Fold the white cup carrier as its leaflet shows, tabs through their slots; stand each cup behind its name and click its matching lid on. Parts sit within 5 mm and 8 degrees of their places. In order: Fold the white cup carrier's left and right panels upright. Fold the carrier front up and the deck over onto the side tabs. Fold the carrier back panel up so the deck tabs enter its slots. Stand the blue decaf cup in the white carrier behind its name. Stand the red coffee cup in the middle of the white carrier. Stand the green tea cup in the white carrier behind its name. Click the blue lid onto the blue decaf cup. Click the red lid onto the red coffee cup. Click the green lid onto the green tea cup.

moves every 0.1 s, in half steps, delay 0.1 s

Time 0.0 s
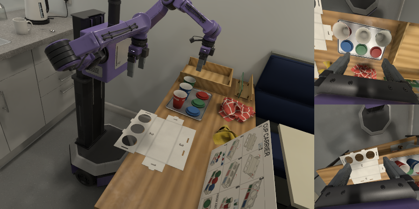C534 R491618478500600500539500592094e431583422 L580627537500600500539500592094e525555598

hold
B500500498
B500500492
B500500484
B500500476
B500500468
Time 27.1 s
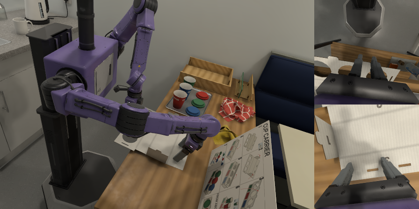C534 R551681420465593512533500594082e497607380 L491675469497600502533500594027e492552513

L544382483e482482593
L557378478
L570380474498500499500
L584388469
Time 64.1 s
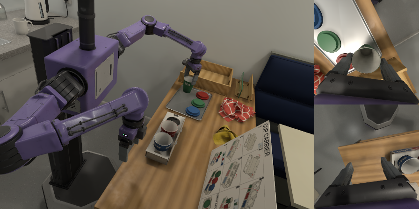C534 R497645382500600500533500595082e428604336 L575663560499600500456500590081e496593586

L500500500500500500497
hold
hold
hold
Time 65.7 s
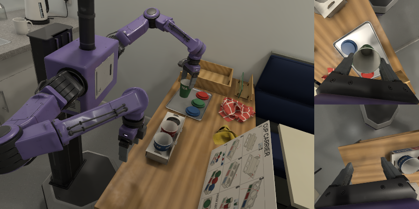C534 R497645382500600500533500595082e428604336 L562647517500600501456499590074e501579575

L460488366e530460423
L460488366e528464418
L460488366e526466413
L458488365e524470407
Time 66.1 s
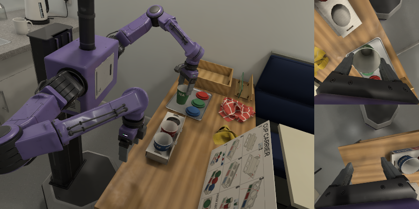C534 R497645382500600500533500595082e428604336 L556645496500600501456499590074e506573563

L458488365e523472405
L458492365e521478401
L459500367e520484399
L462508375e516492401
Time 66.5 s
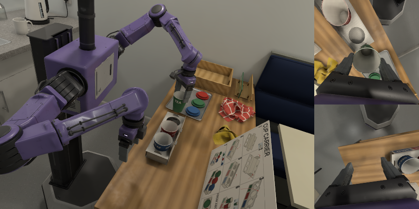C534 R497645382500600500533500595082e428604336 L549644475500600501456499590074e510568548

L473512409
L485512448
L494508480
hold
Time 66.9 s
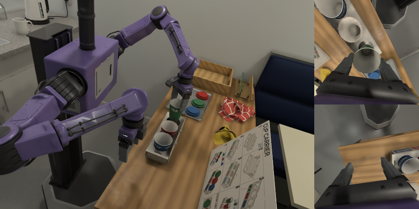C534 R497646382500600500533500595082e428604336 L545645461500600501456499590074e512567535

hold
hold
hold
L502528501
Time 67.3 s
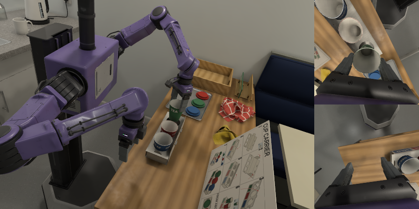C534 R497645382500600500533500595082e428604336 L545646461500600500456500590074e512567534

L504558502
L504582502e524532492
L502586501
L500572500
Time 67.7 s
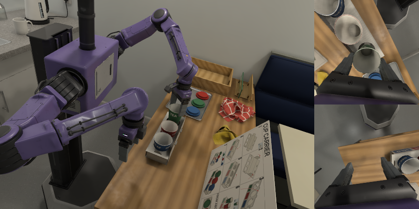C534 R497645382500600500533500595082e428604336 L545654461500600501456499590074e514569533

L499552502
L499532502
L500518500498500499513
L500508500
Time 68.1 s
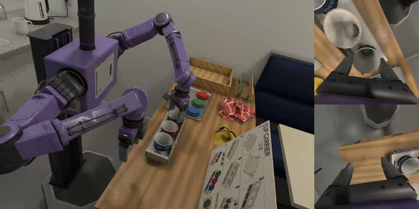C534 R497645382500600500533500595082e428604336 L545663461500600500456500590074e517573532

hold
L500500500500500500500
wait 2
L499456502
L505420507500500500497e480474519
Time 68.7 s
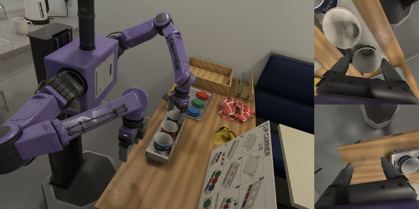C534 R497645382500600500533500595082e428604336 L545663461500600500456500590087e517573532

L525420532e482478538
L547452560e493498552
L568494586500500500497e503518559
L579524598e511532561
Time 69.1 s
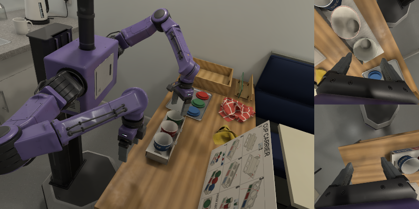C534 R497645382500600500533500595082e428604336 L550653466500600500456500590081e514570536

L583542604e512540559
L582548606502500501500e514544553
L582550606e512546550
L582550606e512546544
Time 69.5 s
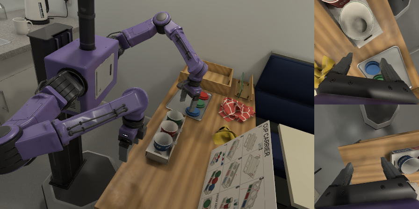C534 R497645382500600500533500595082e428604336 L563658482500600500456500590081e516576546

L582552606e510548540
L579548600e510548534
L559536577e507536523
L536522546
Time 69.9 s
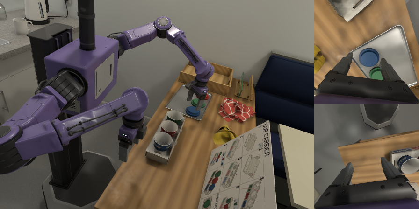C534 R497646382500600500533500595082e428604336 L575666498499600500456500590081e518583552

hold
hold
hold
hold
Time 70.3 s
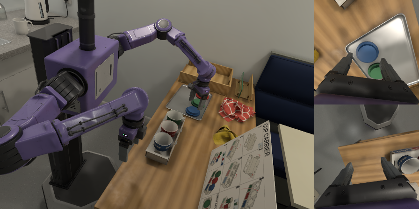C534 R497645382500600500533500595082e428604336 L578668502500600500456500590081e518586554

hold
L500524504
L499546506
L498562508
L498560504
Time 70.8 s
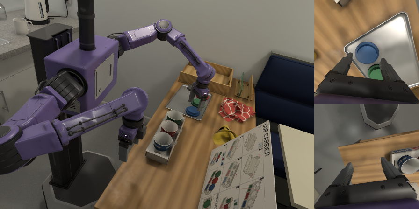C534 R497645382500600500533500595082e428604336 L578672503500600500456499590081e519587554

L499544502
L498526499
L500512500
hold
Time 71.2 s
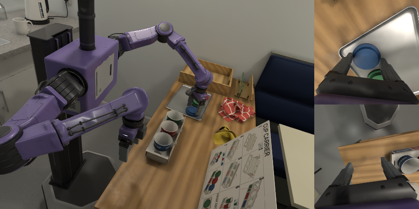C534 R497645382500600500533500595082e428604336 L578679503500600500456499590081e520590553

hold
L500500500500500500497
hold
L498500499500500500497
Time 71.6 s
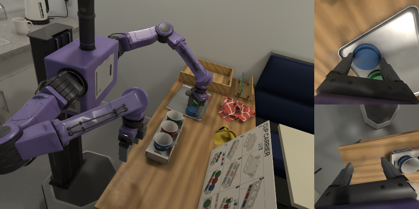C534 R497645382500600500533500595082e428604336 L578679503500600500456500590078e520590553

hold
L500500500500500500497
hold
L500500500500500500497
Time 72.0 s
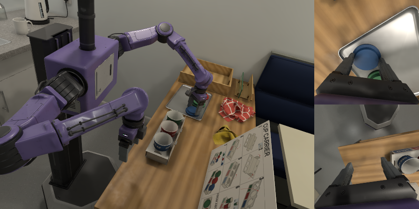C534 R497645382500600500533500595082e428604336 L578679503500600500456500590072e520590553

L500500500
L500500500500500500497
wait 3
L499456497e491484509
L495412491e483466512
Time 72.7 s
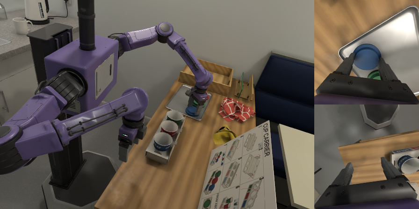C534 R497645382500600500533500595082e428604336 L578679503500600500456499590069e520590553

L484380473
L471378453
L456398426
L446420405e489450459
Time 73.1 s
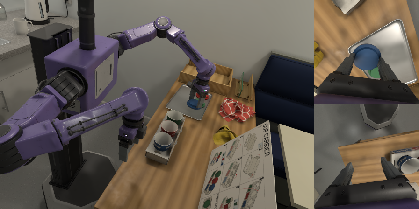C534 R497645382500600500533500595082e428604336 L576662498500600500456500590069e518584554

L438444388e494460448
L433462381e498468439
L428476377e501472429
L427486374e501476423
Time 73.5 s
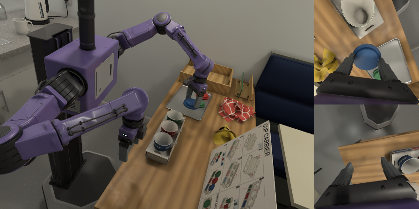C534 R497645382500600500533500595082e428604336 L566653481500600501456500590069e516576546

L428490372e499478418
L430492373e497482414
L429492375e494486411
L429490375e490490409
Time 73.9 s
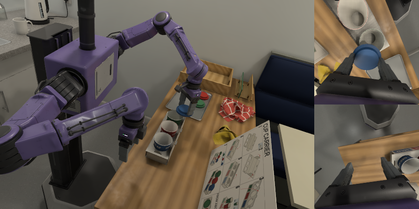C534 R497645382500600500533500595082e428604336 L555651461500600501456499590069e516573533

L427490374e488494405
L427492374e485498402
L427492374e479502399
L427492374e475508399
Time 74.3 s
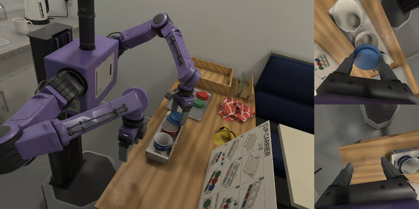C534 R497645382500600500533500595082e428604336 L544650442500600501456499590069e515571518

L428490372e470514397
L432492379e468518400
L448494409
L469498445
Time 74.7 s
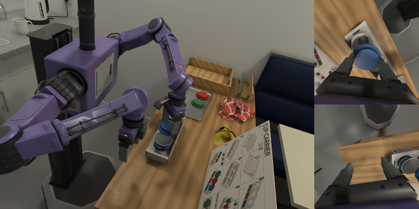C534 R497645382500600500533500595082e428604336 L533649422500600501456499590069e510573502

hold
hold
L498498499
hold
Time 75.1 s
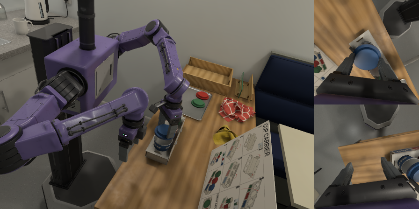C534 R497645382500600500533500595082e428604336 L530648417500600501456499590069e508574496

hold
hold
L502524501
L502548501
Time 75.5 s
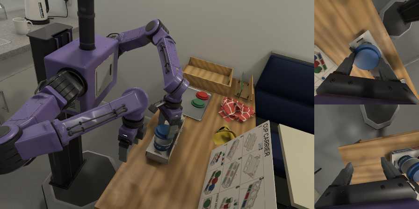C534 R497645382500600500533500595082e428604336 L530648417500600500456500590069e508574496

L502556501
L500548500
L500536500
L499530502
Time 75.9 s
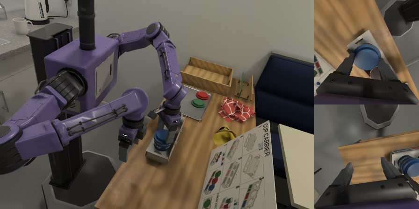C534 R497646382500600500533500595082e428604336 L530656417500600501456499590069e509577495

L499530502e509516500
L500530500
L500534500
L500536500
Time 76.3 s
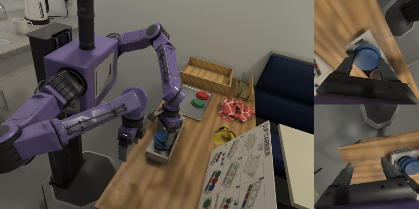C534 R496645382500600500533500595082e428604336 L530659417500600500456500590071e510578494

L499532502502500501507
hold
hold
hold
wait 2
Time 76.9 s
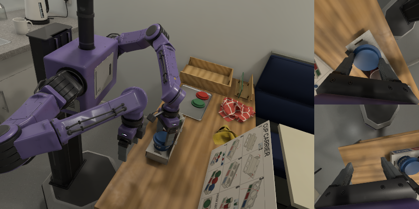C534 R496645382501600500533500595082e428604336 L530659417501600500456500590071e510579494

L502514501
L502500501501500503510
L502496501501500503509
hold
hold
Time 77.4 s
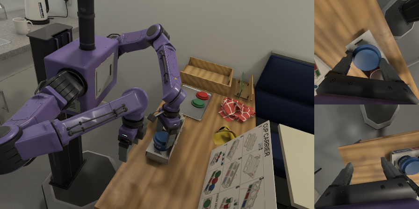C534 R497646382500600500533500595082e428604336 L530659417499600500456499590081e510578494

hold
hold
hold
hold
L507460514
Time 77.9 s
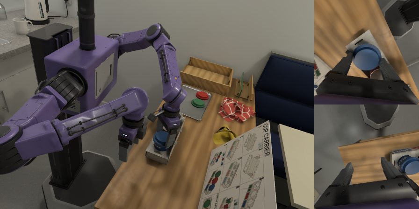C534 R497645382500600500533500595082e428604336 L530659417499600500456499590080e510578494

L514428531e500466538
L533430565e510460567
L549462597e522470588
L564496621e528480604
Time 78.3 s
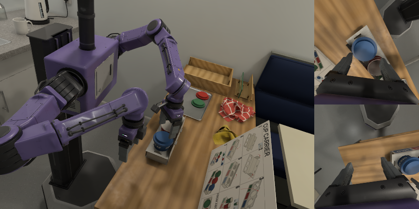C534 R497645382500600500533500595082e428604336 L533650423500600500456500590080e510574499

L570514631500500500500e528488609
L572520637e525496610
L570520636e520502607
L569520637e516508605
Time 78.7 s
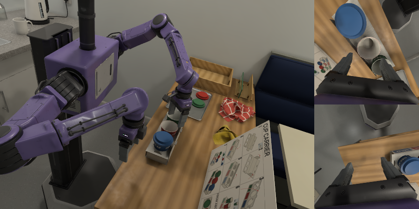C534 R497645382500600500533500595082e428604336 L544652443500600500456500590080e514571516

L570522636e512512601
L572522637e509516597
L570522636e504520593
L570522636e502524589
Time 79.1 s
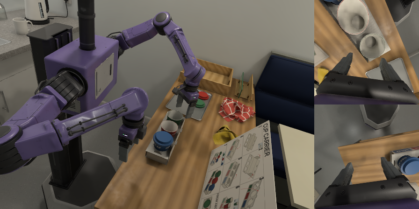C534 R497645382500600500533500595082e428604336 L556655464500600499456500590080e517573532

L570522636e499528586
L570522636e497530581
L571522638e495532575
L572522637e494534568
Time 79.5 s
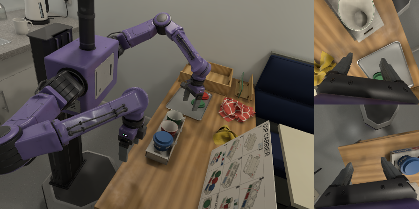C534 R497645382500600500533500595082e428604336 L567658486500600499456500590080e517577546

L572522637e493534561
L570522636e494536555
L570522636e495538548
L570522636e498542541
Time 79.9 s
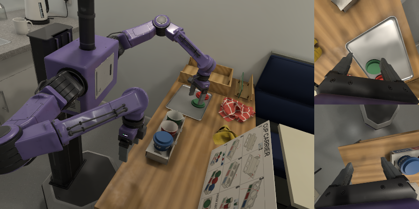C534 R497645382500600500533500595082e428604336 L578662507499600500456500590080e516583557

L570522636
L570522636
L570522636
L572520637
